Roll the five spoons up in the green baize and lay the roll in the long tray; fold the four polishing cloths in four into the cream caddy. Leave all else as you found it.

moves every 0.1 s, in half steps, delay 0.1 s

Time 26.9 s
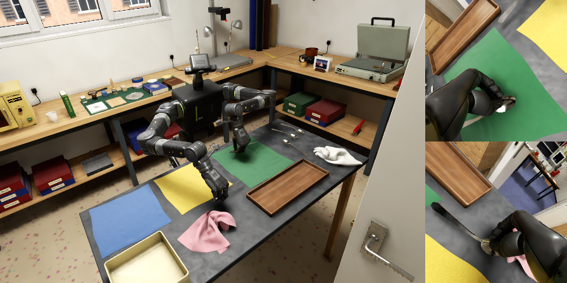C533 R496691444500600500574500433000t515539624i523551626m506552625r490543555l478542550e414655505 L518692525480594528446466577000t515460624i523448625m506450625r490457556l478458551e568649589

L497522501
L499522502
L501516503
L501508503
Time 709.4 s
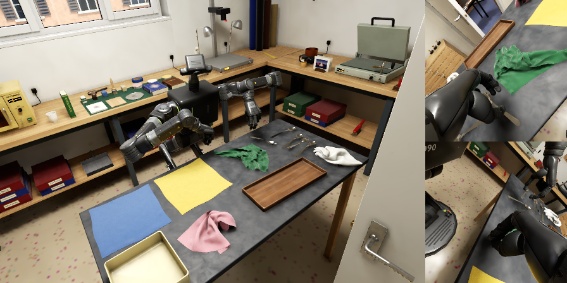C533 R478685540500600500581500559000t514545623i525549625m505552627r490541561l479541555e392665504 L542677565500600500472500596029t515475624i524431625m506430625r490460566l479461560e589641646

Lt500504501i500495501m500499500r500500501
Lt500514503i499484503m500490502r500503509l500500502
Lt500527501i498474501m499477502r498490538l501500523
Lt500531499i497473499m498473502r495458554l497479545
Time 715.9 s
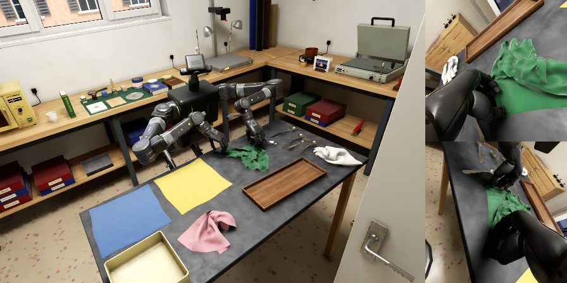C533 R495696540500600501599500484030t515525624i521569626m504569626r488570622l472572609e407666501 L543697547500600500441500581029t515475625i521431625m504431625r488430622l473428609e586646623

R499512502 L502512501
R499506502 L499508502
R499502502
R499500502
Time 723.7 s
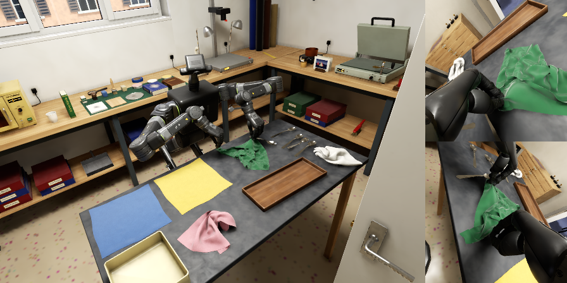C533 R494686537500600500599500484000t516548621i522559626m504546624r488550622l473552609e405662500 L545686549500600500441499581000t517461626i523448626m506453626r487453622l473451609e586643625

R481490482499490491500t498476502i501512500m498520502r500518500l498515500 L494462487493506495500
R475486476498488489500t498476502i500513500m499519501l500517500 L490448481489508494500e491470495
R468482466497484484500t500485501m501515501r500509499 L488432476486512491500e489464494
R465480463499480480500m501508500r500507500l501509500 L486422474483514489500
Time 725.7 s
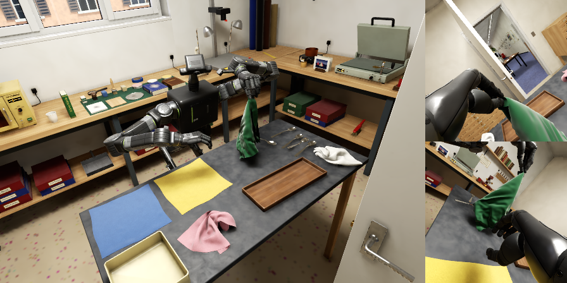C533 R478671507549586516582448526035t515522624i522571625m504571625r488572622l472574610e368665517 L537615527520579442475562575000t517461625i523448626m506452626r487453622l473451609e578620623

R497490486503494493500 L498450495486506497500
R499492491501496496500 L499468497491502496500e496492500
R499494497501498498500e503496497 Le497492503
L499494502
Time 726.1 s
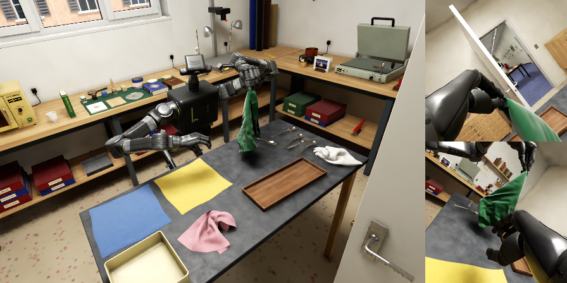C533 R478669503553582520577443529035t515522624i522571625m504571625r488572622l472574610e369667516 L537605525520572433480569569000t517461625i523448626m506452626r487453622l473451609e577619623

L500498504
hold
hold
hold
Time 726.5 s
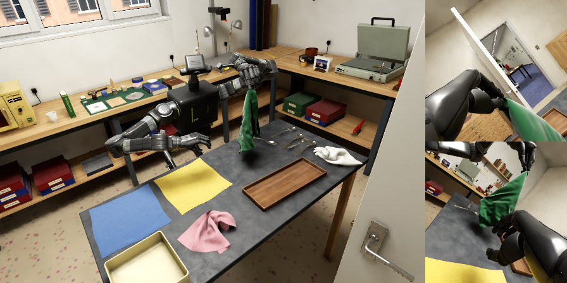C533 R478669503553582521577443529035t515522624i522571625m504571625r488572622l472574610e369666516 L537604525520571433480570569000t517461625i523448626m506452626r487453622l473451609e577618623

R501498503
hold
hold
hold
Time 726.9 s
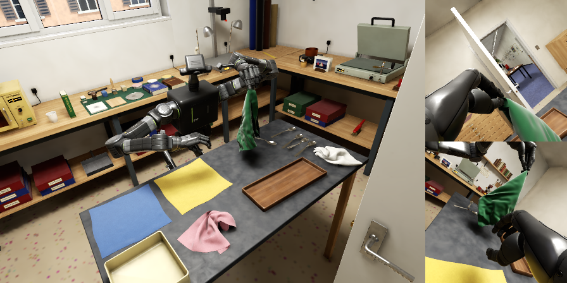C533 R478669503553582521577443529035t515522624i522571625m504571625r488572622l472574610e369666516 L537604525520571433480570569000t517461625i523448626m506452626r487453622l473451609e577618623

hold
R502498505 L502498505
hold
hold
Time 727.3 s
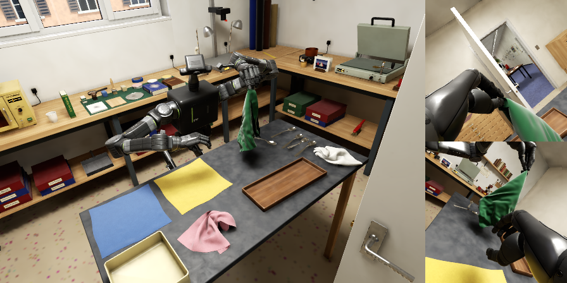C533 R478669503553582521577443529035t515522624i522571625m504571625r488572622l472574610e369666516 L537604525520571433480570569000t517461625i523448626m506452626r487453622l473451609e577618623

hold
hold
hold
hold
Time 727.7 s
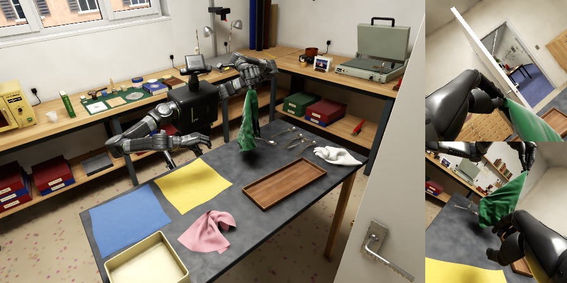C533 R478669503553582521577443529035t515522624i522571625m504571625r488572622l472574610e369666516 L537604525520571433480570569000t517461625i523448626m506452626r487453622l473451609e577618623

hold
hold
hold
hold
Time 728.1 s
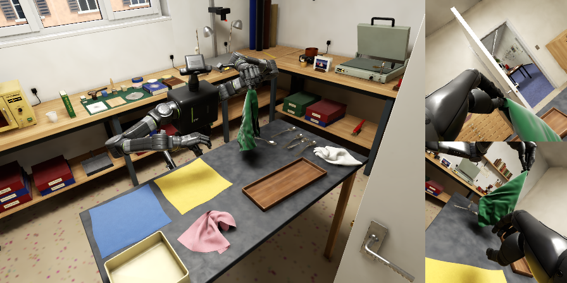C533 R478669503553582521577443529035t515522624i522571625m504571625r488572622l472574610e369666516 L537604525520571433480570569000t517461625i523448626m506452626r487453622l473451609e577618623

hold
hold
hold
hold
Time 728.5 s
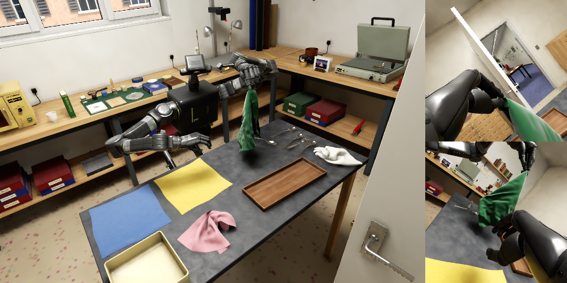C533 R478669503553582521577443529035t515522624i522571625m504571625r488572622l472574610e369666516 L537604525520571433480570569000t517461625i523448626m506452626r487453622l473451609e577618623

hold
hold
hold
hold
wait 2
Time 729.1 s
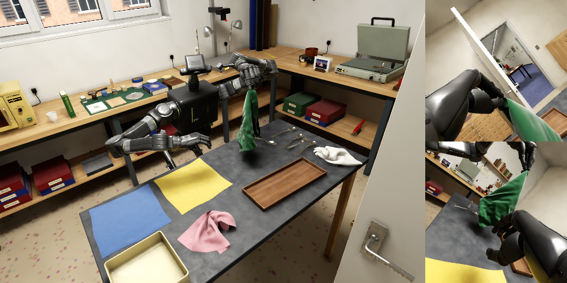C533 R478669503553582521577443529035t515522624i522571625m504571625r488572622l472574610e369666516 L537604525520571433480570569000t517461625i523448626m506452626r487453622l473451609e577618623

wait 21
R502496501t500503500i499497500m500497500r500496500l501496500 L502496505500504500500
R506496500503502503500t500504500i499496500m500496500 L502496505500508500500
R513496499505506508500t500504500 L505496508497514501500
R518494496508510512500t500508499i500496499m500499500 L507496509497518501500
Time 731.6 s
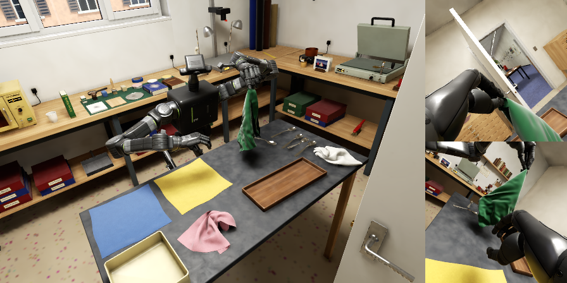C533 R479669503552582521578444528029t515525624i521568625m504568625r488568622l473571610e370666516 L537604525518571432483570569000t517461625i523448626m506452626r487453622l473451609e577619624

R524492494512512513500t500500501i500499500 L510494512500524500500
R526492493514514514500t500506499i500496499m500498500 L510494512500528500500
R526494493516514515500t500498501i500501501m500500501 L510494514500530500500
R526494493516516515500 L510494514499532502500
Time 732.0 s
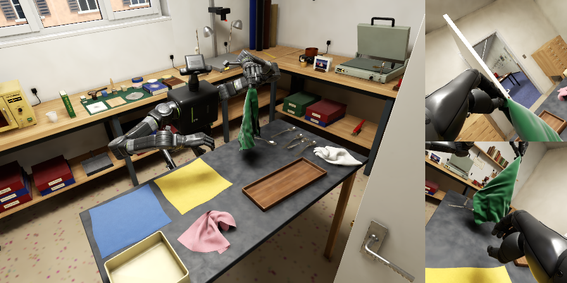C533 R483668501546585525585449516022t515529624i521565625m504567625r488568622l473570610e374666513 L538604526506571430494570571000t517461625i523448626m506453626r487453622l473451609e581624628

R526494493517516513500m500501500 L511494515500532500500
R526494493518516513500 L512494513500530500500
R526494493519516511500t500499500 L510492512500530500500
R525494490520518510500 L510494512499530502500
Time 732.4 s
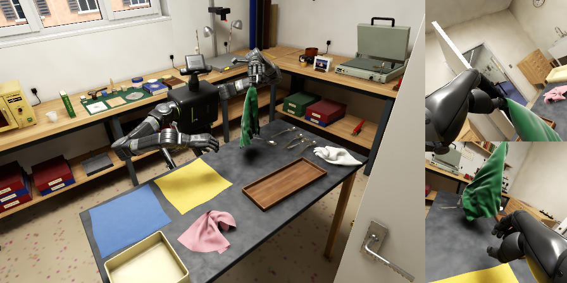C533 R488668500541586531590456501025t515527625i521567626m504567625r488568622l473570610e379666510 L540603529492572431509570571000t517461625i523448626m506453626r487453622l473451609e584630631

R525494490520518510500 L510494512499530502500e507524503
R524494492521518508500 L510494512499530502500
R526494495521518508500 L508492512498530499500
R526498495523518507500 L509496510498530499500
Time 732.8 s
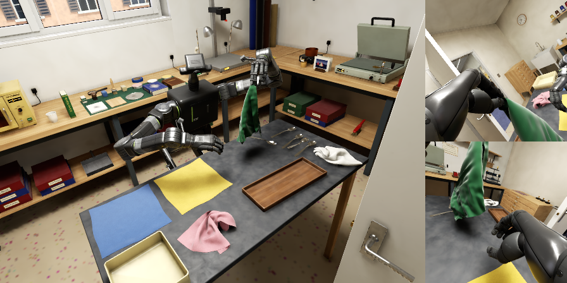C533 R493667498540583538591463484026t515526625i521567626m504567625r488568622l473570610e383664508 L541602531477571434523570567000t517461625i523448626m506453626r487453622l473451609e586634632

R527496495524516505500 L508496507500530500500
R527496497525516503500 L508496507500530500500
R526496499525518503500 L505494508500528500500
R526496499525518501500 L503494510500528500500
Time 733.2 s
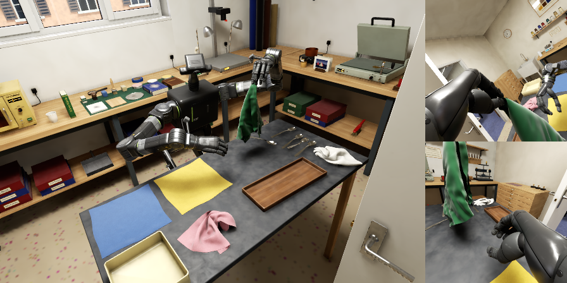C533 R499666497543576548589471466026t515526625i521567626m504567625r488568622l473570610e388664506 L543601532463571440537570560000t517461625i523448626m506453626r487453622l473451609e586640626

R527498502525518501500 L503494510500528500500
R526500499526518499500 L505494508500528500500
R526498499525520497500 L506494507500528500500
R525498501525520497500 L506494507500528500500
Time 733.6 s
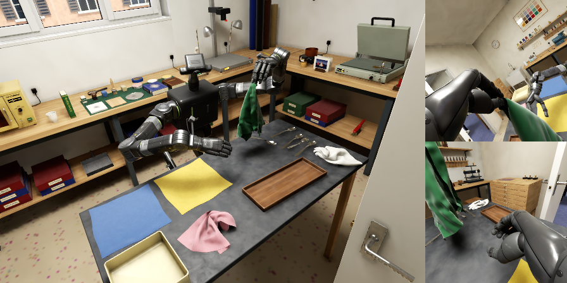C533 R504666497549568554585477453026t515526625i521567626m504567625r488568622l473570610e389665505 L543601533453571447547570553000t518461625i523448626m506453626r487453622l473451609e585642621

R525498503525520497500 L503494508500528500500
R525498501526520495500 L503496508500528500500
R527500502526520493500 L505494508500528500500
R527500502524520492500e499496497 L506496507500528500500
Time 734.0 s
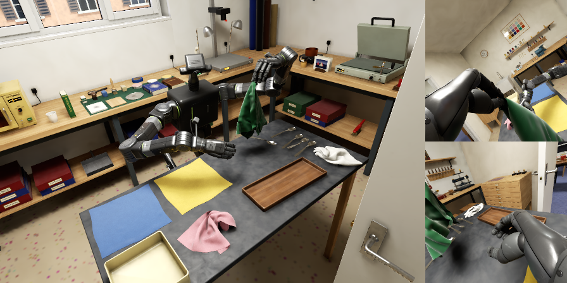C533 R509665496558557558577484438026t515526625i521567626m504567625r488568622l473570610e390666505 L544600535444571457556571543000t518461625i523448626m506453626r487453622l473451609e582642614

R523500502522520491500e499494497 L504494506500526500500e480480469
R518498503518518492500 L502496505502522501500
R514496503513514494500 L500494506500516500500
R507498503508508497500 L500496506500510500500
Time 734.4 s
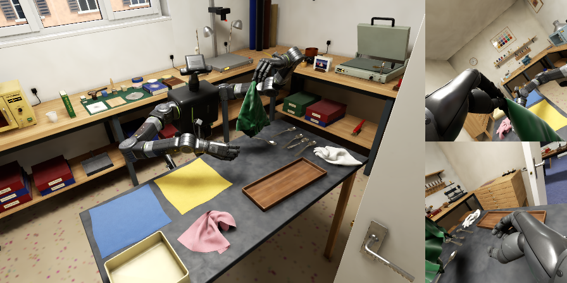C533 R515665496569544557567490426026t515526625i521567626m504567625r488568622l473570610e390665505 L544599536437571468562571533000t518461625i523448626m506453626r487453622l473451609e578638607

R503498503505504498500
L501498503500502500500
hold
hold
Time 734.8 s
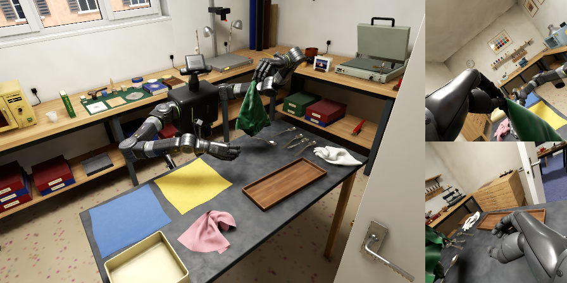C533 R515665497571542557566492425026t515526625i521567626m504567625r488568622l473570610e390665505 L545599536436571469563571532000t518461625i523448626m506453626r487453622l473451609e577638606

hold
hold
hold
hold
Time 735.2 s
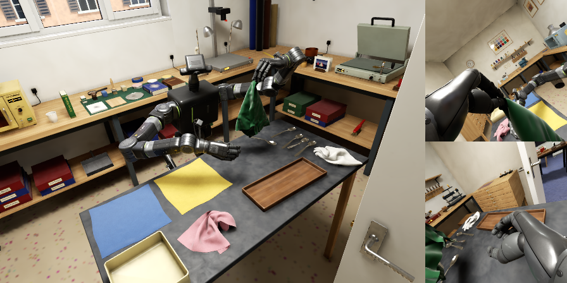C533 R515665497571542557566492425026t515526625i521567626m504567625r488568622l473570610e390665505 L545599536436571469563571532000t518460625i523448626m506453626r487453622l473451609e577638606

hold
hold
hold
R501498503
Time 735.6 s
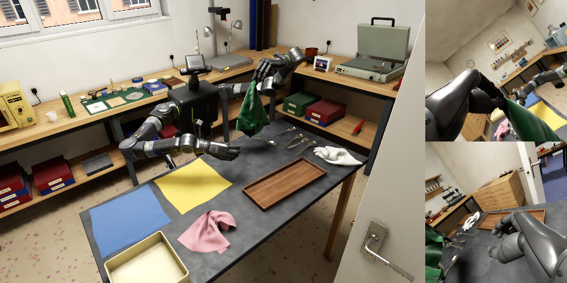C533 R515665496571542557566492425026t515526625i521567626m504567625r488568622l473570610e390665505 L545599536436571469563571532000t518460625i523448626m506453626r487453622l473451609e577638606

hold
hold
hold
hold
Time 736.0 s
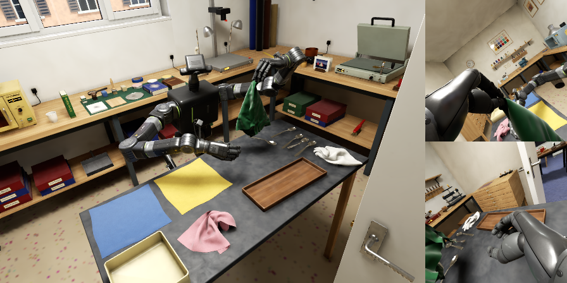C533 R515665496571542557566492425026t515526625i521567626m504567625r488568622l473570610e390665505 L545599536436571469563571532000t518460625i523448626m506453626r487453622l473451609e577638606

hold
hold
hold
hold
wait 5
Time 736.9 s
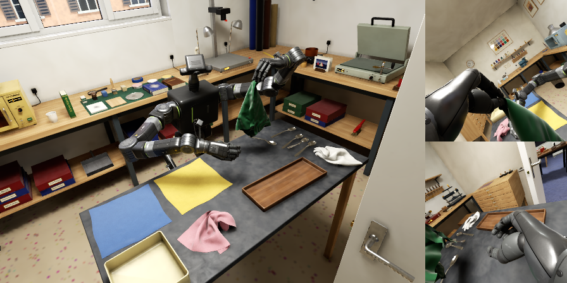C533 R515665496571542557566492425026t515526625i521567626m504567625r488568622l473570610e390665505 L545599536436571469563571532000t518460625i523448626m506453626r487453622l473451609e577638606

hold
hold
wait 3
R507496509t500501500i500499500m500499500r500499500l500499500
R517492517502498501500
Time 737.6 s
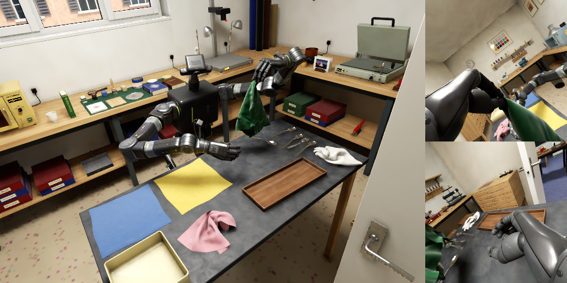C533 R515665496571542557566492425026t515526625i521567626m504567625r488568622l473570610e390665505 L545599536436571469563571532000t518460625i523448626m506453626r487453622l473451609e577638606

R534488530504496501500
R547486541507494503500
R561484553509492504500
R565482559510490502500
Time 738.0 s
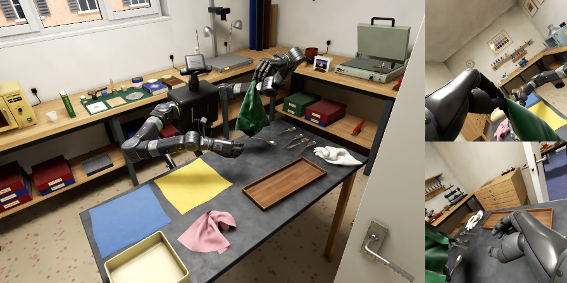C533 R521664501569541560567494426024t515527625i521566626m504567625r488567622l473569610e395664503 L545599536436571469563571532000t518460625i523448626m506453626r487453622l473451609e577638606

R564484558508492501500
R557488553506494500500e557484490
R546494547
R539498543
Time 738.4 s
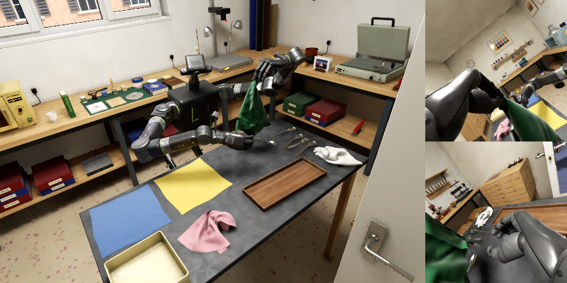C533 R533661512565538566572499430024t515527625i521566626m504567625r488567622l473569610e408662500 L545599536436571469563571532000t518461625i523448626m506453626r487453622l473451609e577638606

R535502539500500500500
R533504538
R530504533
R525502529
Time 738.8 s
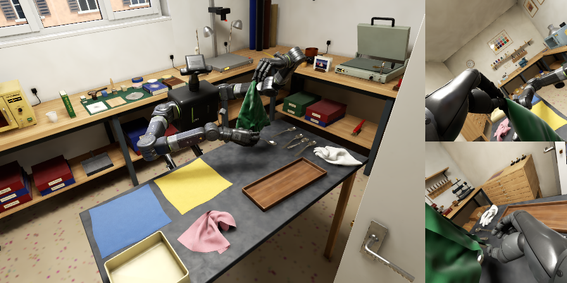C533 R541662520564538567572500431024t515527625i521566626m504567625r488567622l473569610e415660499 L545599536436571469563571532000t518461625i523448626m506453626r487453622l473451609e577638606

R518500522
R511500515
hold
hold
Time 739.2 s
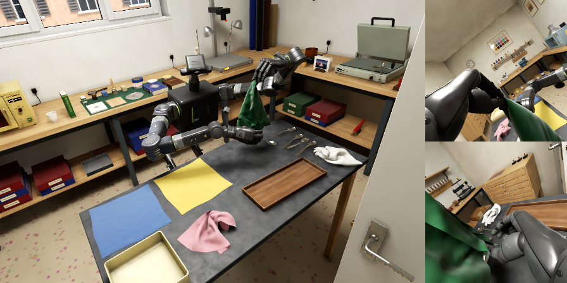C533 R546663524564538567572500431024t515527625i521566626m504567625r488567622l473569610e420660499 L545599536436571469563571532000t518461625i523448626m506453626r487453622l473451609e577638606

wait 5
R497498501
hold
R497498503
hold
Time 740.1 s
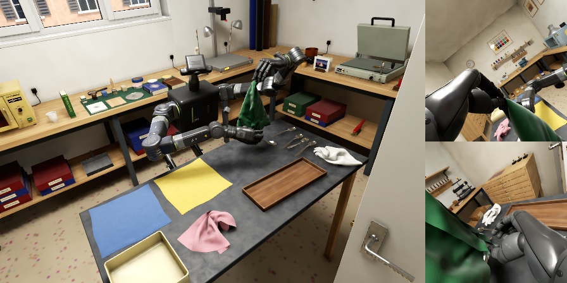C533 R545663524564538567572500431024t515527625i521566626m504567625r488567622l473569610e420661499 L545599536436571469563571532000t518461625i523448626m506453626r487453622l473451609e577638606

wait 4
R501496503
R502494505
R503494508
R503494508
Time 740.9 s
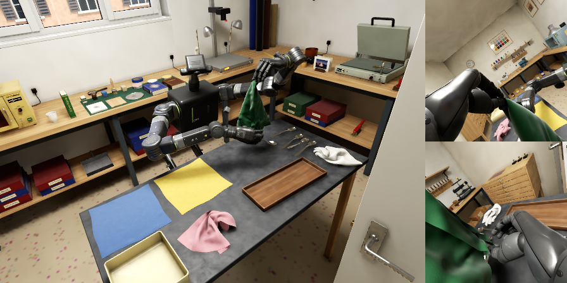C533 R546662524564538567572500431024t515527625i521566626m504567625r488567622l473569610e420660499 L545599536436571469563571532000t518461625i523448626m506453626r487453622l473451609e577638606

R505494508
hold
R502496505
hold
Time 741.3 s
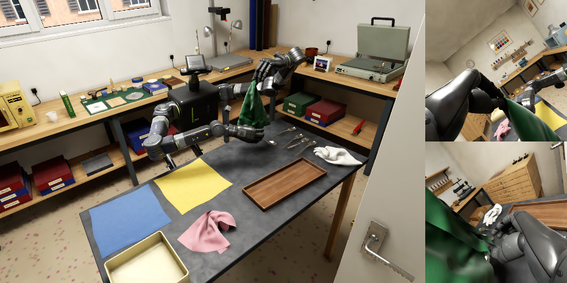C533 R547662525564538567572500431024t515527625i521566626m504567625r488567622l473569610e421660499 L545599536436571469563571532000t518461625i523448626m506453626r487453622l473451609e577638606

hold
hold
Rt500505500i500494500m500495500r500495500l500495500
hold
Rt500505500i500494500r500495500l500494500
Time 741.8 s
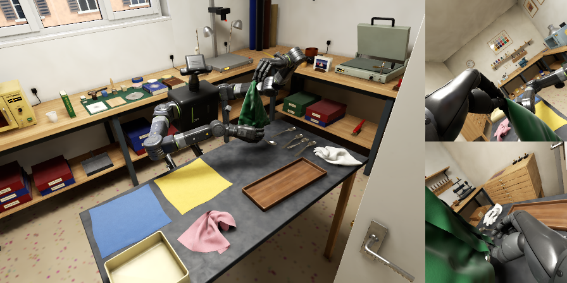C533 R547662526564538567572500431020t515529625i521563626m504564625r488565622l473567610e422660499 L545599536436571469563571532000t518461625i523448626m506453626r487453622l473451609e577638606

Rt500505500i500493500m500495500r500494500l500494500
Rt500505500i500494500m500495500r500495500l500494500
Rt500505499i500493499r500494500l500494500
Rt500505500i500493499m500495500r500494500l500494499
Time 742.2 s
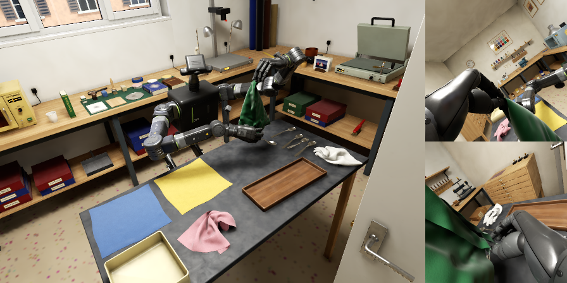C533 R547662526564538567572500431007t515535625i521556626m504558625r488558622l472560610e422660499 L545599536436571469563571532000t518461625i523448626m506453626r487453622l473451609e577638606

Rt500505500i500494499m500495500r500494500l500494499
Ri500495499m500495500r500494500l500494500
Rt500506500i500495499m500495500r500494500l500495500
Rt500508499m500495500l500496500
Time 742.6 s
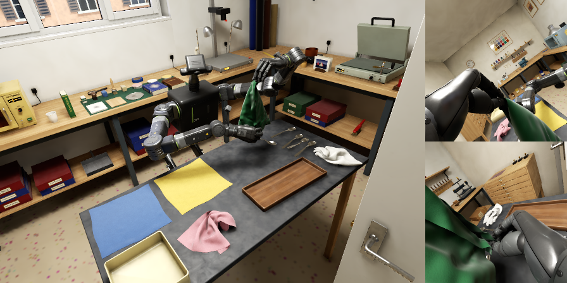C533 R547662526564538567572500431000t515538625i521552626m504553625r488551622l472553609e422660499 L545599536436571469563571532000t518461625i523448626m506453626r487453622l473451609e577638606

Rm500495500
Rt501511497i499494498m500497499
Rt503525490i498487494m500494496
Rt505537482i498480491m501491494
